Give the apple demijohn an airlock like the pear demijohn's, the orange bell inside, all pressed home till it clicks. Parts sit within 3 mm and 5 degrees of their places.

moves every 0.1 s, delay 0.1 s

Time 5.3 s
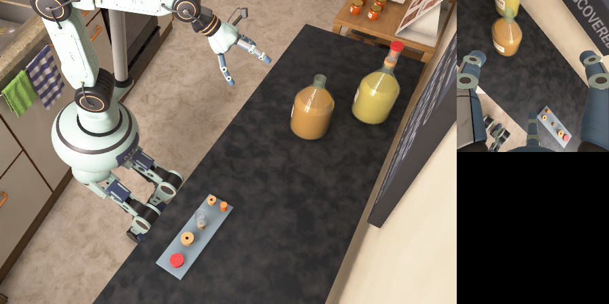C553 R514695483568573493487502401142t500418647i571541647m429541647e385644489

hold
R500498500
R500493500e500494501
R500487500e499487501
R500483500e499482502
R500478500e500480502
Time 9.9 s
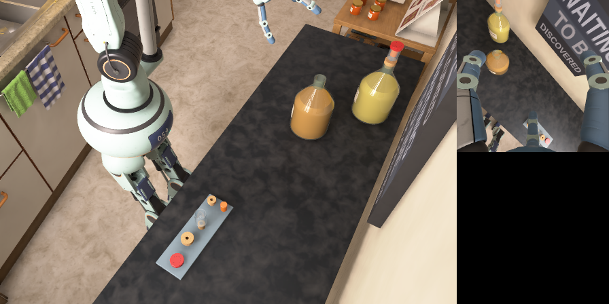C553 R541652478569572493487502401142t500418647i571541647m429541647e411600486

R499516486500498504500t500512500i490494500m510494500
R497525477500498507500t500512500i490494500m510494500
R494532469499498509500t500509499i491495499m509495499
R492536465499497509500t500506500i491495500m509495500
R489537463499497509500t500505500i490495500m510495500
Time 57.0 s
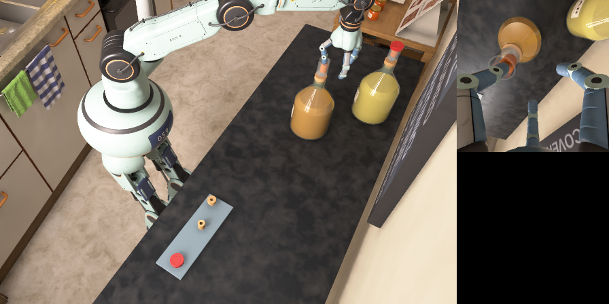C553 R589715503500600500587500450079t500452646i541524647m459524647e503655495

R499501501
R499501502
hold
R500501502t500499501
R500501502
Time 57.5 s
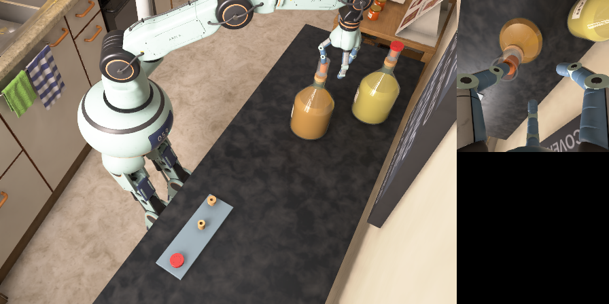C553 R588715504499600500587501450079t500453646i541524647m459524647e502654495

Rt500498501
hold
R500501500
Rt500499500
hold
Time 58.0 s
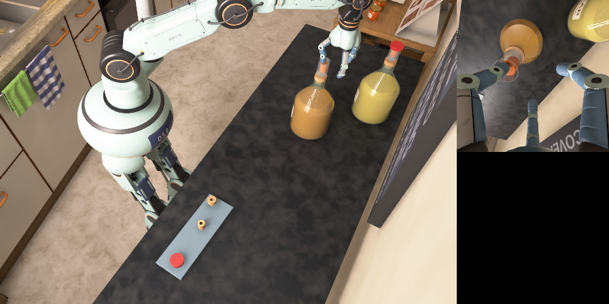C553 R588715504499600500587501450080t500452647i541524647m459524647e502654495

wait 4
Rt500500499
hold
hold
hold
R501500501
hold
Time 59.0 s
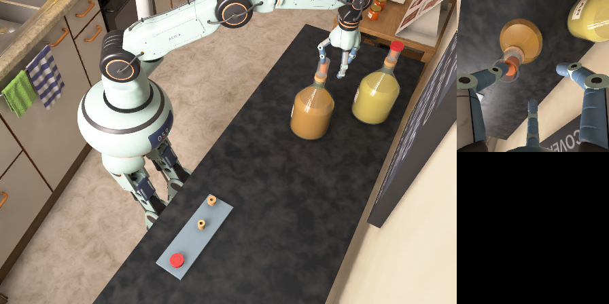C553 R588715504500600500587500450080t500451646i541524647m459524647e502654496

Rt500501501
R500500501
hold
hold
R501500500
R501499500
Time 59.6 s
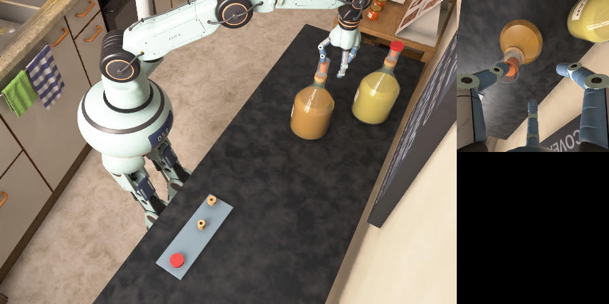C553 R588715505500600500587500450080t500452647i541524647m459524647e502654496

R500496500
R500493500
R500490500
R499490501t500506500i495497500m505497500
R493491504t500512500i490494500m510494500
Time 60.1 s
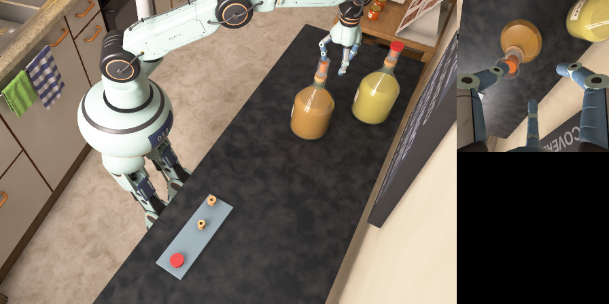C553 R588711505500600500587500450078t500454647i540524647m459523647e502654496

R485494507t500505500i497498500m504498500
R480497509t500505499i494496499m506497499
R480499509t500504500i496497500m504498500
R485500507t500504499i496498499m504498499
R491500504t500507498i492496498m508495498
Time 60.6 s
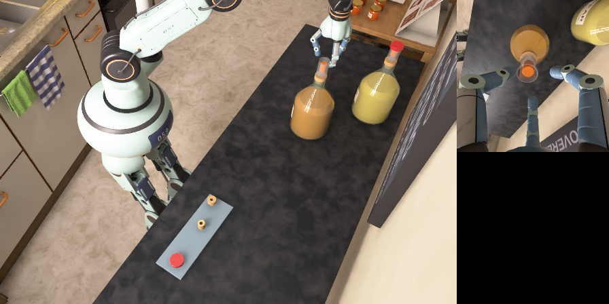C553 R580710509500600500587500450057t500464647i532518646m468519646e494640497

R496500502t500502500i498499500m502499500
Rt500504499i495497499m505497499
Rt500497501i503501501m497501501
hold
R499499499
R496494495
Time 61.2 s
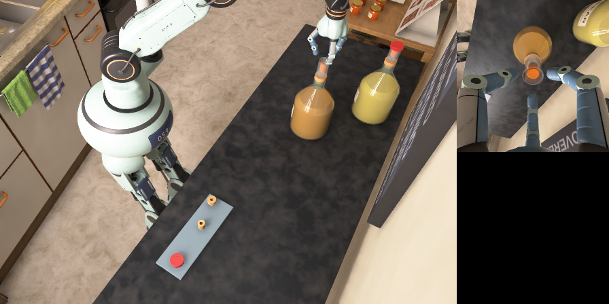C553 R578710509500600500587500450053t500465646i530517646m470517646e493638497

R491489489
R480491477500500499500
R470497466500500498500
R465503460500500496500
R464507459500500495500
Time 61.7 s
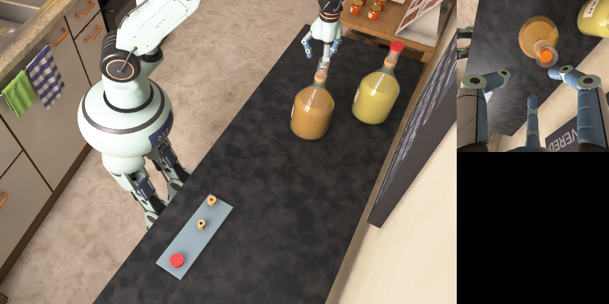C553 R569707498503600500587498450054t500465646i531517646m469517646e480624490

R464509459499500495500
R464511459499500494500
R464512459498500493500
R464512460497500493500
R464514459497500493500
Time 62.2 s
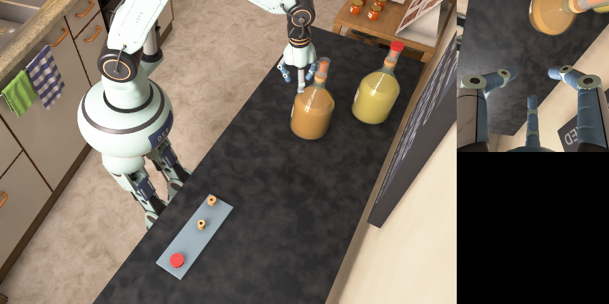C553 R549713475515599498586486450055t500464646i531517646m469517646e461611482

R464515459497500494500
R464515459496500495500
R465516460495500496500
R465517460495501497500
R466517461496501499500
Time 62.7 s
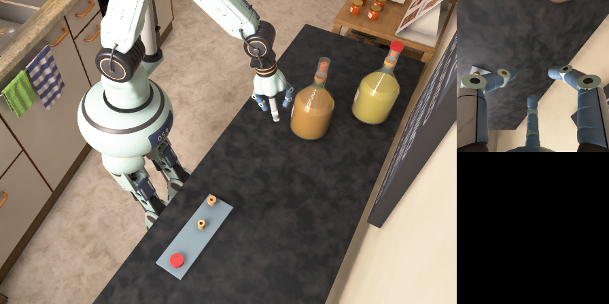C553 R530721453526596492584474452055t500464646i531517646m469517646e448606477

R467517461496501501500
R467518461496501502500
R467519461496500502500
R466520461496500502500
R466520460497501502500
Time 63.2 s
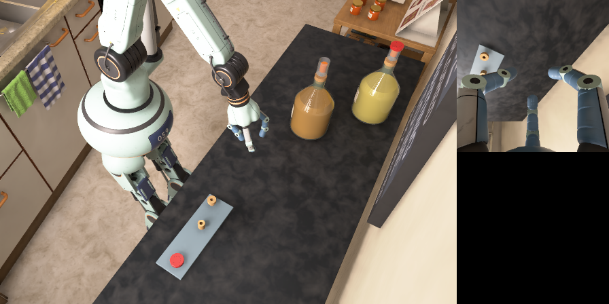C553 R512731432525596486584471453055t500464646i531517646m469517646e447606471

R467521460497501503500
R467522460497501504500
R467523461498501505500
R468523461500501506500
R467524460502501507500
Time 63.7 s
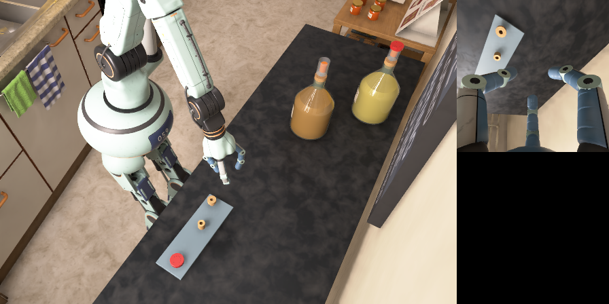C553 R494742411519597483585475453055t500464646i531517646m469517646e449611457

R468524461503501507500
R468526461503500507500
R469527463504500506500
R470529463505500506500
R470531463505500506500
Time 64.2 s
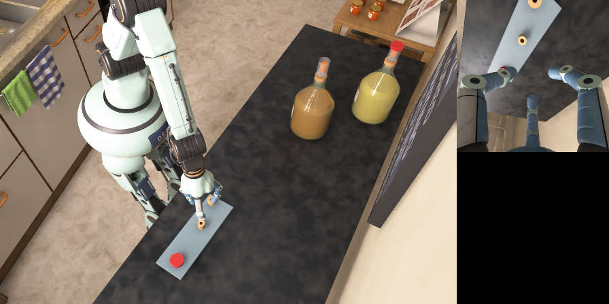C553 R476756390508599490587488451055t500464646i531517646m469517646e450623437

R472532465505500505500
R473534467505500504500
R474538469504501503500
R479542475502501502500
R485542483501500501500
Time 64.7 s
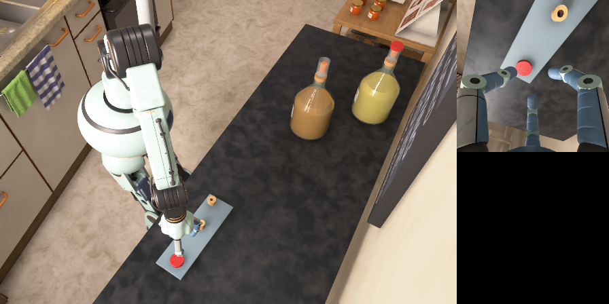C553 R461775372501600500587499450055t500464646i531517646m469517646e447642417

R492535491
R498524497
R500512499
hold
hold
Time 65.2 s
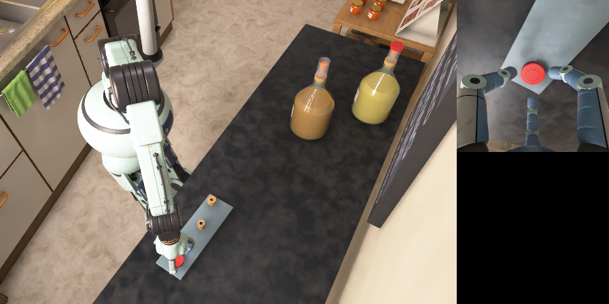C553 R458789369500600500587500451055t500464646i531517646m469517646e447651411

hold
R501501501
R501504501
R500506501
R500506500
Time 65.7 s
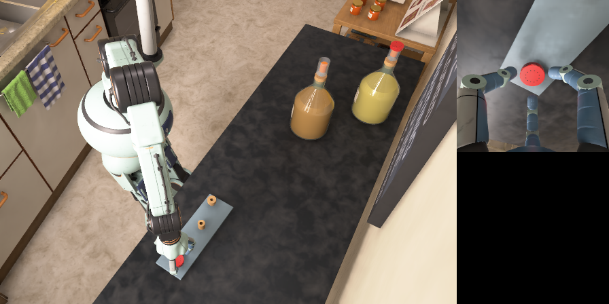C553 R458790369500600500587500451055t500464646i531517646m469517646e448652411

R500505500
R500506500
R500506500
R500506500
R500505500
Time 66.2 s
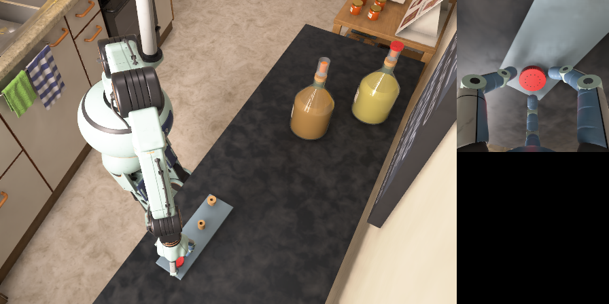C553 R458793369500600500587500451055t500464646i531517646m469517646e448654409

R500505500
R500505500
R500504500
R500500500
Ri500501501
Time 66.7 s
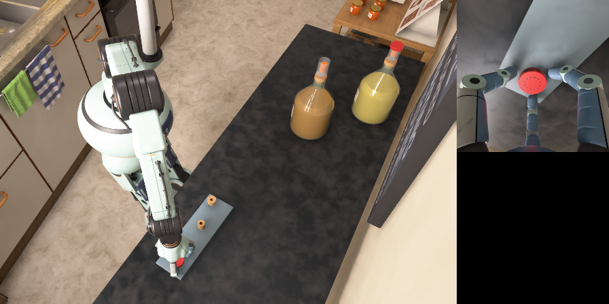C553 R458795369500600500587500451055t500464646i531517646m469517646e448655409

hold
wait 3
Rt500508500i493496500m507497500
Rt500502500i497499500m502499500
Rt500505499i492496498m507497499
Rt500508498i488493496m511494497
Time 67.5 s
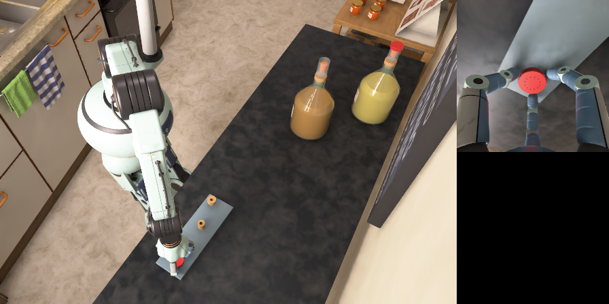C553 R459794369500600500587500451047t500468646i527516647m473516646e448655409

Rt500509497m511494496
Rt500508498i491494497m509494497
hold
hold
R500490500i492496497m509495497
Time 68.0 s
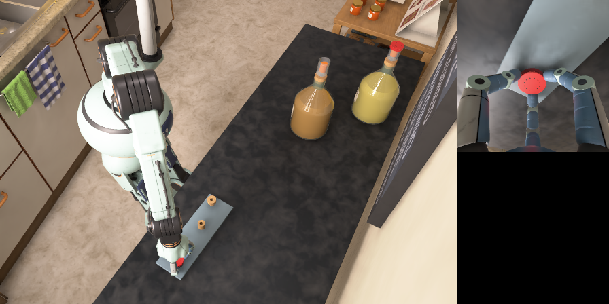C553 R458795369500600500587500451039t500471646i523513645m476514646e448655409

R501477501
R503464504499500500500
R506455508498500500500
R510451513497500499500
R514452518496500498500
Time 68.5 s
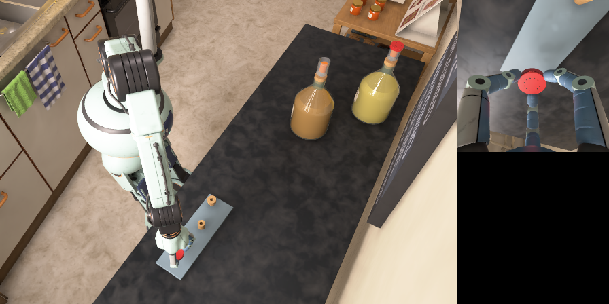C553 R460778371501600497587498451039t500471646i523514645m476514646e447639419

R519454523495500496500
R522456526494500496500
R523459529493500495500
R525462531492500494500
R527465533493500493500
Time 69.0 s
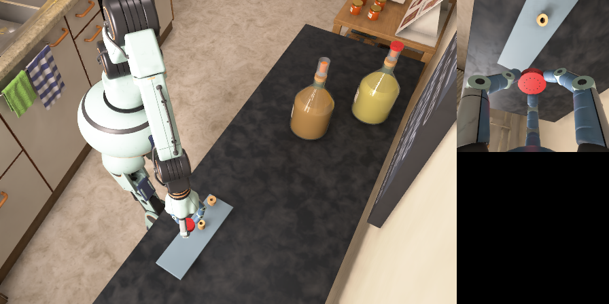C553 R471754385508599485586486452039t500471646i523514645m476514646e447618441

R528467534494499492500
R528469534495499492500
R529471535496500492500
R530472536498499493500
R531473537499499493500
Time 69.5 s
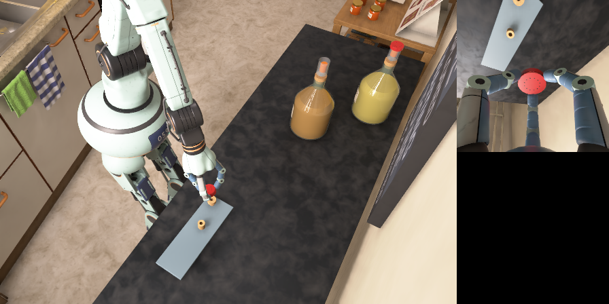C553 R487736403522594474583468455039t500471646i523514645m476514646e442607464

R532475537501499494500
R533476538503499495500
R534478538504499496500
R534479539504499497500
R535480540505498497500
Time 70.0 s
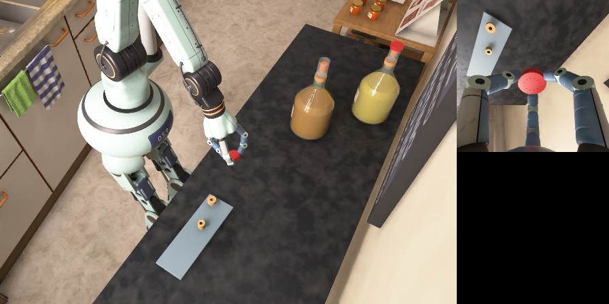C553 R504723423530592477581462455039t500471646i523514645m476514646e437603476

R535481539505498497500
R534483539505499498500
R535484540505499498500
R536485540506499500500
R536486540506499502500
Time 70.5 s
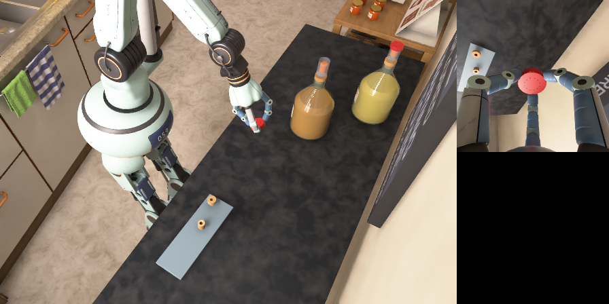C553 R523713445534593484580462453039t500471646i523514645m476514646e438603480

R537487541506499504500
R537489541507499506500
R538490541506499507500
R538492541505499508500
R537493541505499509500
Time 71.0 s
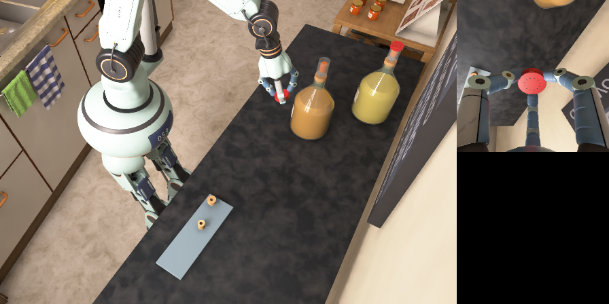C553 R542707467525597494584476451039t500471646i523514645m476514646e452607482

R537495542504500510500
R537497542503500509500
R537499542502500509500
R538501542502500508500
R536505540501500506500
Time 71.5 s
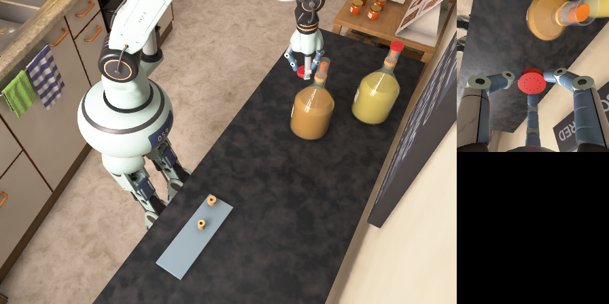C553 R561705490506600499587494450039t500471646i523514645m476514646e476620489

R535508540501500504500
R532510537501500503500
R523510527
R516508518
R508504508
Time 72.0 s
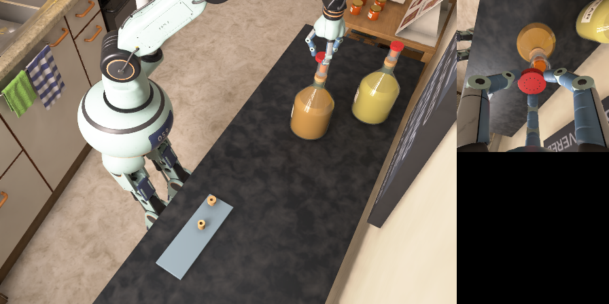C553 R577709509499600500587500450039t500471646i523514645m476514646e492638497

hold
hold
R500500500
Rt500509497i490495496m511493495
R501502500498500500500t500512495i486492494m515491493
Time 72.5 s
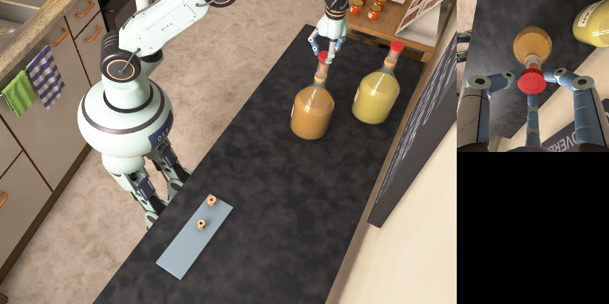C553 R578710510500600500587500450039t500472646i523514645m476514646e493638497

R501504499497500501500t500513495i485492494m516491493
R501505500496500501500
R501505500496500501500t500512496m516490493
R501506500
R501506500
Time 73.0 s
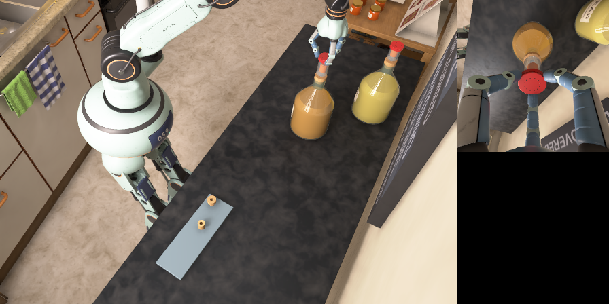C553 R579712510499600494587498450038t500472646i522514645m476514645e494641499

R500506500
R499506500
R500507500
R500506500
R500507500
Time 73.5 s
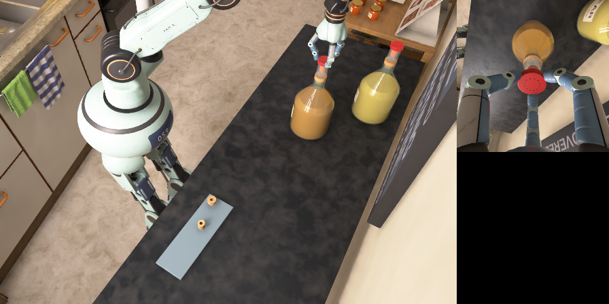C553 R579715510499600494587498450038t500472646i522514645m476514645e495641499

R501509500
R501510500
R501500500500500500500
hold
hold
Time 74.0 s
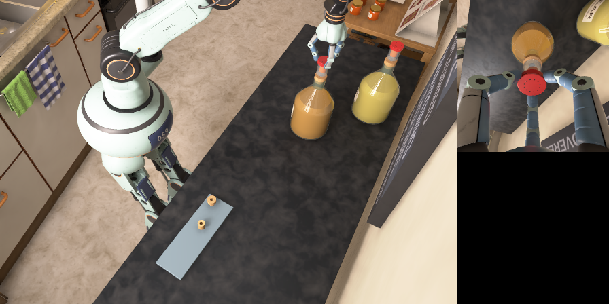C553 R579715510499600495587498450038t500472646i522514645m476514645e495641499

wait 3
R500500500
R500499500
hold
hold
R500499500
hold
R500498500
hold
hold
R500500500
hold
Ri486492494m517492493
hold
Rt500511496i488493495m514493494
Rt500505498i495497498m506497498
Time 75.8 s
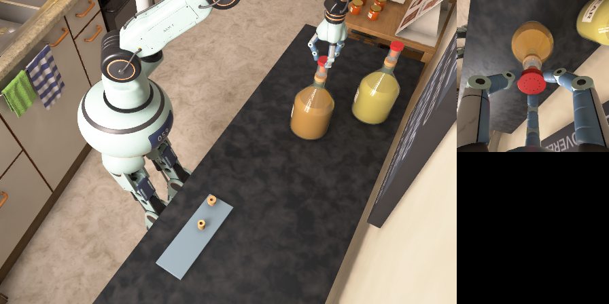C553 R579715510499600494587498450040t500471646i523514646m475514646e494641499

Rt500499500i501500500m499500500
Rt500497500i502501500m498501500
Rt500496500i504502500m496502500
Rt500485500i514508500m487508500
Ri515508501m487508501
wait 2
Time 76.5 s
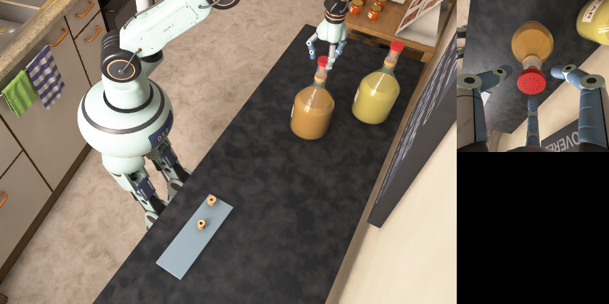C553 R579715510499600494587498450071t500456646i537522646m462522647e494641499

hold
R500499500t500499501
R500491500
R499480500
R496471500500500495500
R491465499501500489500
